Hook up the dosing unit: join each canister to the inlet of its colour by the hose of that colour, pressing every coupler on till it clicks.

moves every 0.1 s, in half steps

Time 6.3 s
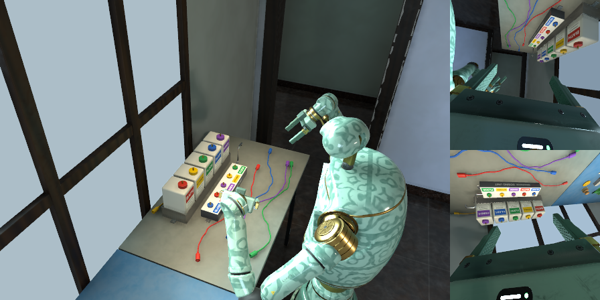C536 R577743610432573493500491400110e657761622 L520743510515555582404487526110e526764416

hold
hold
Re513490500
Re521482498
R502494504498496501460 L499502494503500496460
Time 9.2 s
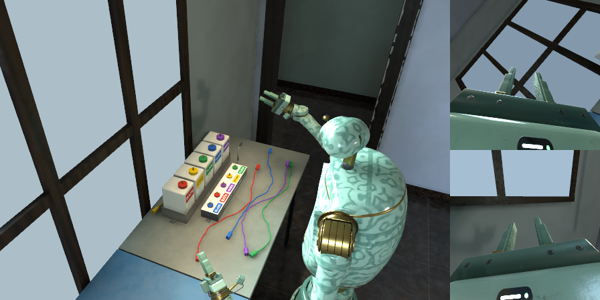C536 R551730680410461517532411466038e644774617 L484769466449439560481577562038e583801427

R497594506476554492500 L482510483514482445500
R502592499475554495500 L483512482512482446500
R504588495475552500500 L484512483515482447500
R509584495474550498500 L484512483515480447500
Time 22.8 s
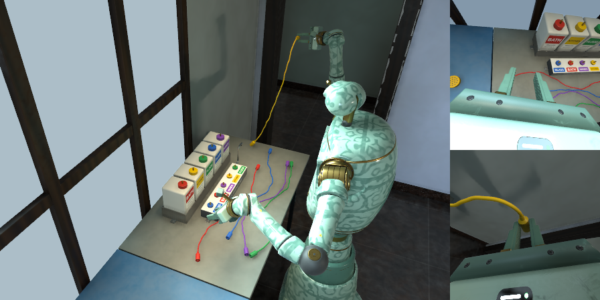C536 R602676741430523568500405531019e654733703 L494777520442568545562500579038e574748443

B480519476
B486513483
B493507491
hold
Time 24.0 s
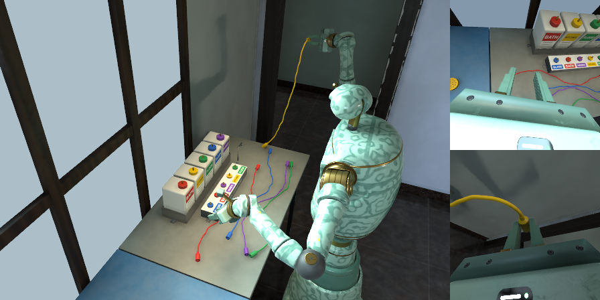C536 R612676736433523571501405532019e665733694 L495777520444568548565500576038e571748439

hold
hold
R487502489
R470504473
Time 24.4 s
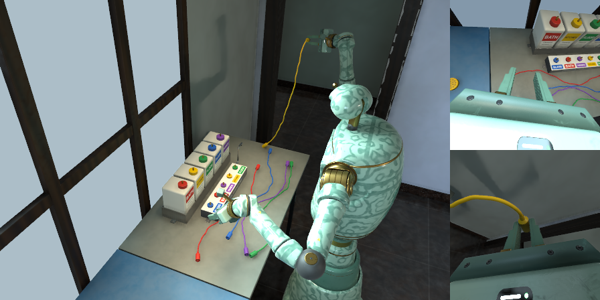C536 R610676734433523571501405532019e665733694 L495777520444568548565500576038e571748439

R446506454
R428510436e515474499
R420516429498498501500e521462498
R422522430496498502500e503464501
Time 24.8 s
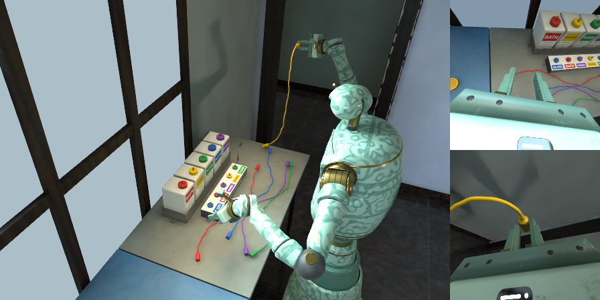C536 R595679721434523571501405532019e669728693 L495777520444568548565500576038e571748439

R422530430491498505500e459486508
R417536424488498507500e422500512
R415544420485498506500e412504508
R419548419481500508500e412506504
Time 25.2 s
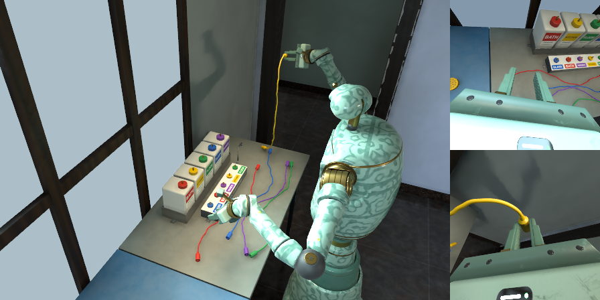C536 R577688704432527568505409541019e656727695 L495777520444568547565500576038e571747438

R422554421476500510500
R425562422473500512500
R428568423470498511500
R431572425468498512500
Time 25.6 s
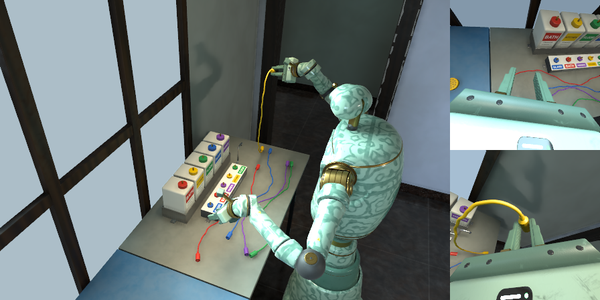C536 R561702687430535562512420559019e640729694 L495777520444568547565500576038e571747438

R434576426469500514500e438530485
R436580430469500514500e440542480
R439586431468498512500
R442588433468498512500
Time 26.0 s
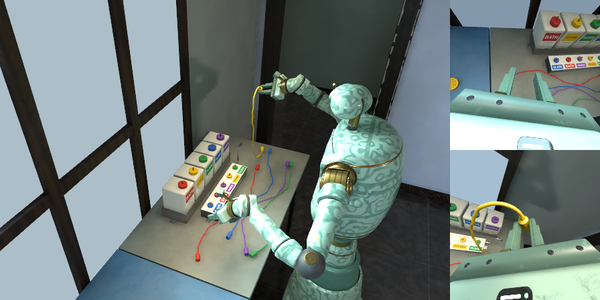C536 R547720672426541553519437576019e627737690 L495777520444568548565500576038e571747438

R446592436469500514500
R448594439469500514500
R451598442469498514500e479584461
R455600445469498514500
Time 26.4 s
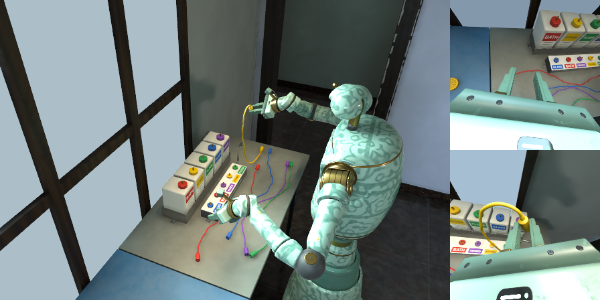C536 R536741659421545542525460588019e620752683 L495777520444568548565500576038e571747438

R457604448469500514500
R460604451471500513500
R463608456473500512500
R466610461473498512500e525548478
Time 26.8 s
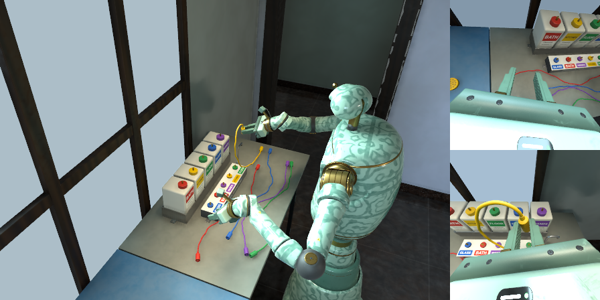C536 R527764648417545533528483594019e621767675 L495777520444568548565500576038e571747438

R469612467474498511500e526540482
R473614471479500511500e525538478
R476616476484500508500
R480616483491498505500
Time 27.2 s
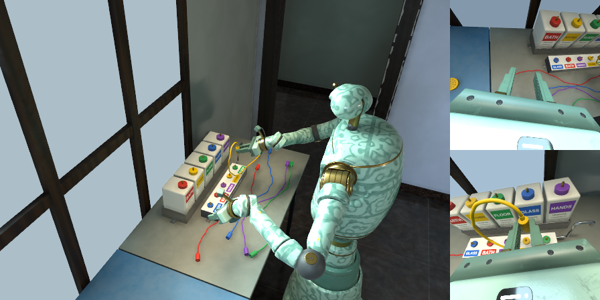C536 R521789642414544526528499596019e626776670 L495777520444568548565500576038e571747438

R482612491495498503500
R478606498e501522477
R472584503e487512480
R465558512e477504483
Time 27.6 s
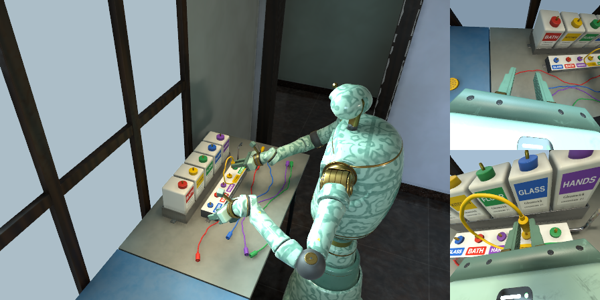C536 R516810641413543525528501596019e627782664 L495777520444568548565500576038e571747438

R468534512e476500488
R476518510
R486506507
hold
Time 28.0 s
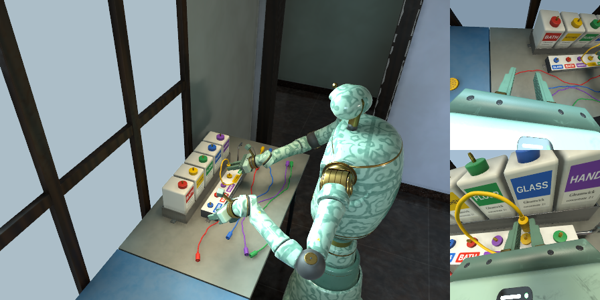C536 R511814642413544525527500596019e623782662 L495777520444568548565500576038e571747438

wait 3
R501498502
hold
R501498502
hold
hold
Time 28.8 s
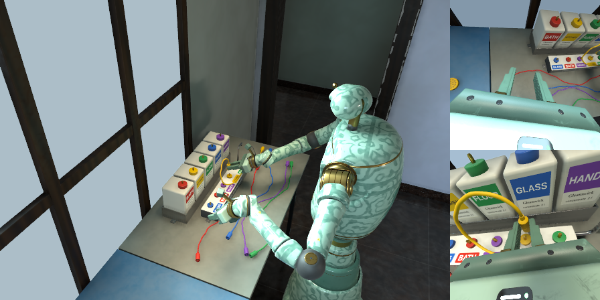C536 R511814642413544525528500596019e623782663 L495777520444568548565500576038e571747438

R503502496
R504506491
R506512486
R506516486
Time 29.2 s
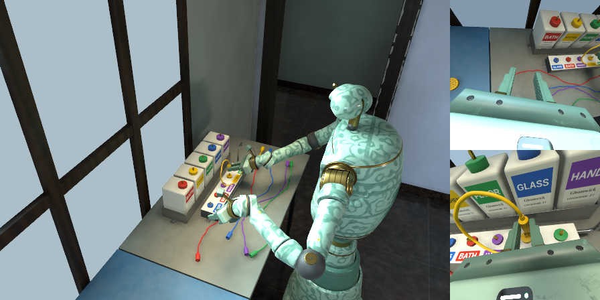C536 R512815641414544525528500596019e623783661 L495777520444568548565500576038e571747438

R504518491
R503518496499500498500
R502514499
R500510500
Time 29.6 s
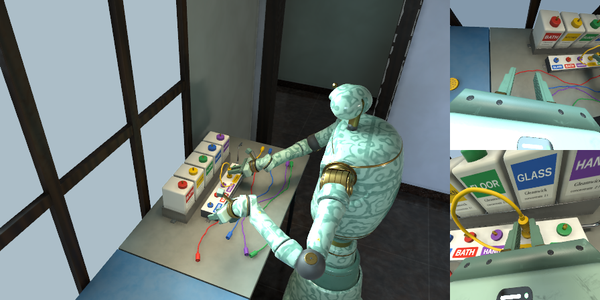C536 R512819640414544524528501596019e624784660 L495777520444568548565500576038e571747438

R500506500
hold
hold
R501514502
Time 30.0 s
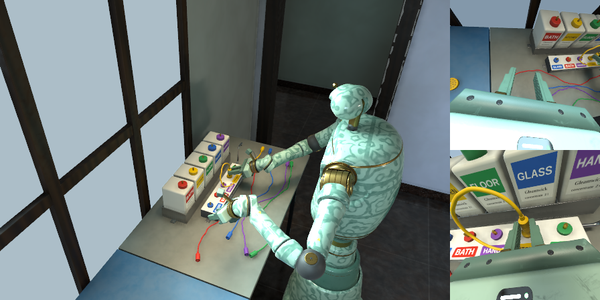C536 R512819639414544525528501596019e624784660 L495777520444568548565500576038e571747438

R501522502
R501528502
R499532503
R499536503
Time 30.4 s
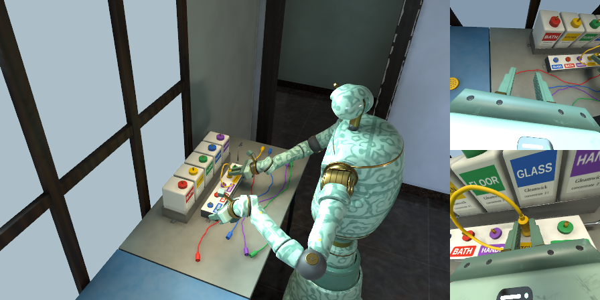C536 R512820639412541525528500596019e624785658 L495777520444568548565500576038e571747438

R499540503
R499538503498500492500
hold
hold
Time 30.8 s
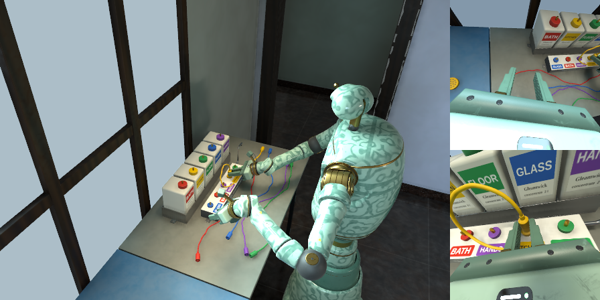C536 R512821639412541525528500596019e624786658 L495777520444568548565500576038e571747439

R499520503e492492506
R499510503
R498502501
R498496501
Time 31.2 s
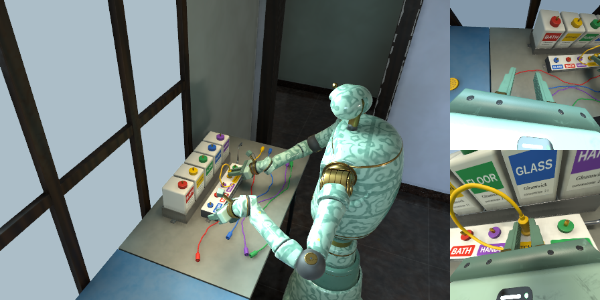C536 R512821639413544525528501596019e624785659 L495777520444568548565500576038e571747438

hold
R500494500
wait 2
R502498499
hold
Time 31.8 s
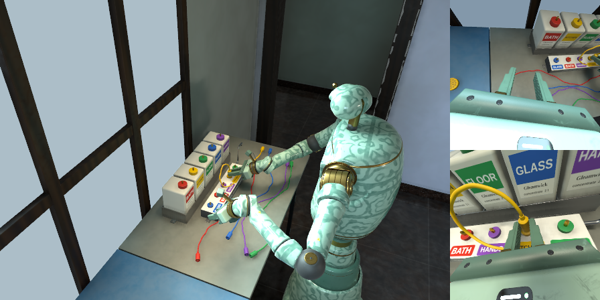C536 R512821639414544525528500596019e624785659 L495777520444568548565500576038e571747438

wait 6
R502498499500500500520
hold
hold
R501502502
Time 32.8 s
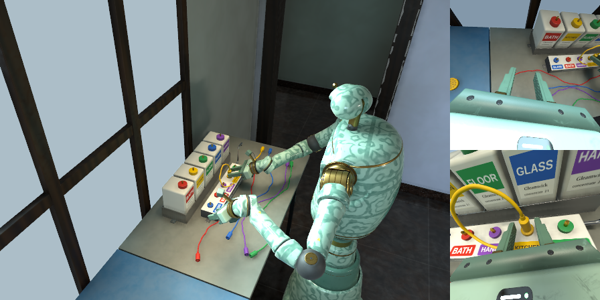C536 R512821639414544524528500596039e624785659 L495777520444568548565500576038e571747438

R501500502
R506494499
R513484495
R528472492
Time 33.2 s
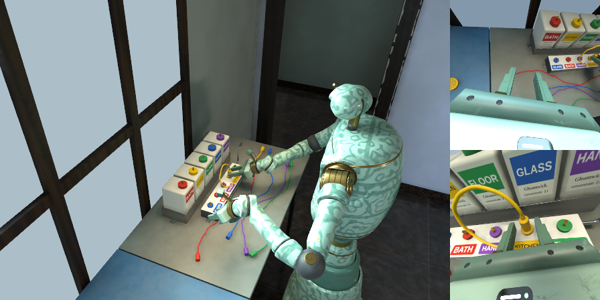C536 R514820639414544524527500596039e625785660 L495777520444568548565500576038e571747438

R542458489
R552438484501496497500
R557420484502492490500e525480539
R555406484500486479500e510462549
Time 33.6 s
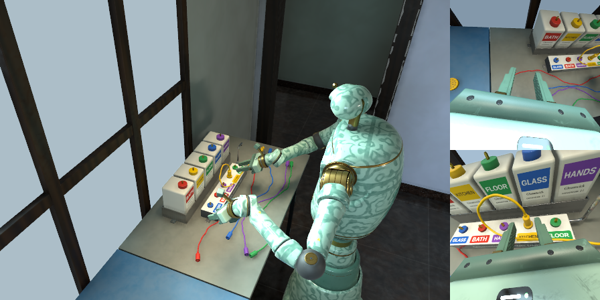C536 R524807636415547522525499597039e631783666 L495777520444568548565500576038e571747438

R552398486500478470500e494446553
R552396486502472465500e481434553
R551400489502468461500e472424553
R551408493503464458500e468414551
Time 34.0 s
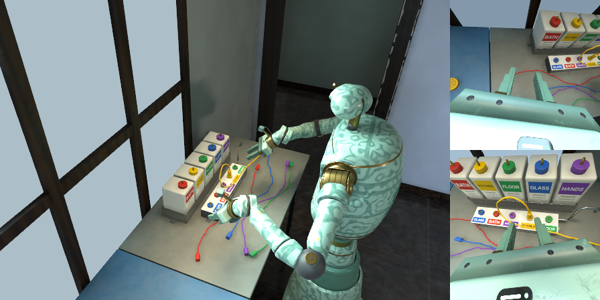C536 R536786634426567507505494600039e628769677 L495777520444568548565500576038e571747438

R554416499503460458500
R558432512504458460500
R561452529505458461500
R556486550505456461500
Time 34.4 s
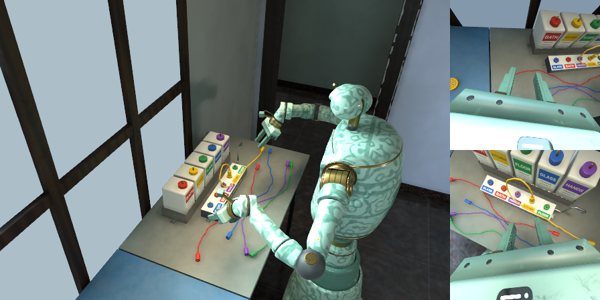C536 R548772637449585491473493596039e627751686 L495777520444568548565500576038e571747438

R549520567508454464500
R539552579512454467500
R530572586514456470500
R523582590518458475500e514522497
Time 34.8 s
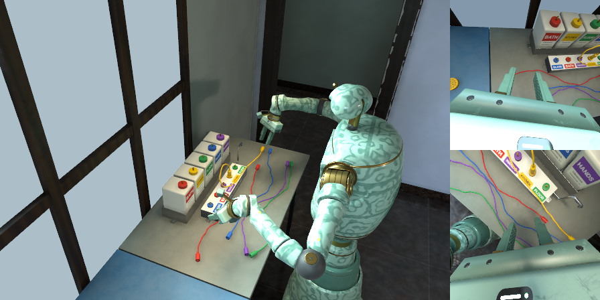C536 R557782653476596486441497580039e634748690 L495777520444568548565500576038e571747438

R519584592523460479500
R517584593526462482500
R515582596530464484500
R511580598535468488500
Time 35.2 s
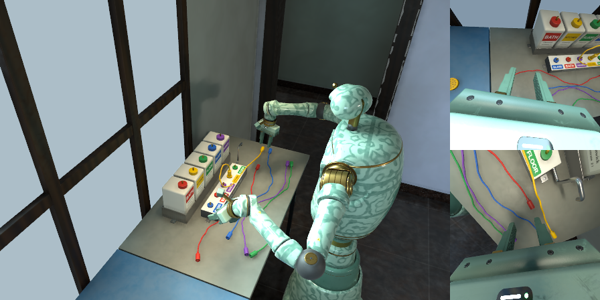C536 R560800673492600499419495559039e635754688 L495777520444568548565500576038e571747438

R510578601537470489500
R511574603540474490500
R510570605541478492500
R509564604542480494500
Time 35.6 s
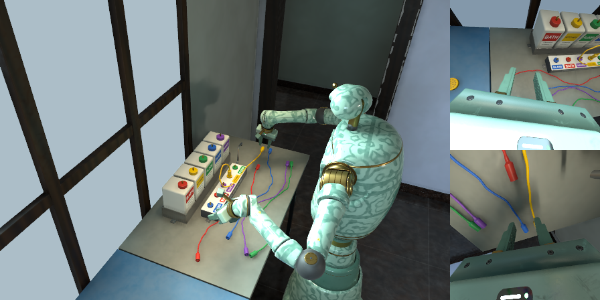C536 R562817695498597525409488539039e636760685 L495777520444568548565500576038e571747438

R508556593538484496500
R504542568530488498500
R501526545522492500500
R500510522512496501500
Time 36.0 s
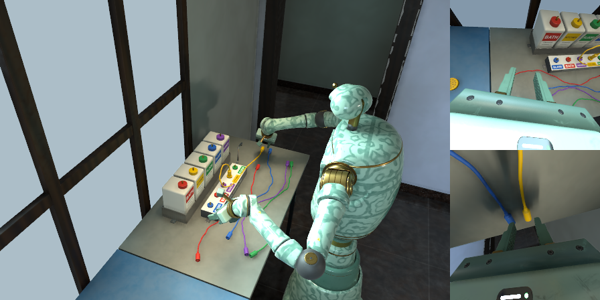C536 R564827711498589545405484527039e636763684 L495777520444568548565500576038e571747438

hold
hold
hold
hold
R498502501
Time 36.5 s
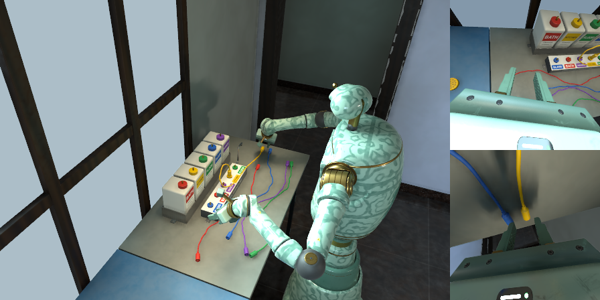C536 R564827711497589546405483526039e637763684 L495777520444568548565500576038e571747438

R498510510
R497518520500502500500
R496528527
R496536527501504502500
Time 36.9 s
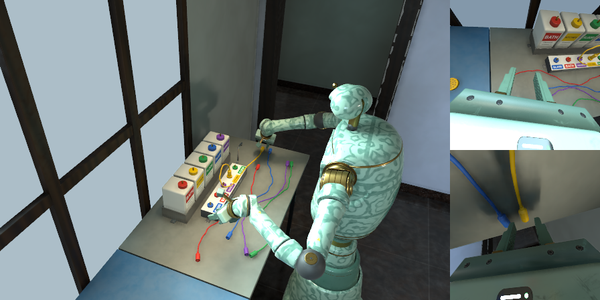C536 R563831715498589546405484527039e634764683 L495777520444568548565500576038e571747438

R499536519
R499532507
R501524502
R500516500
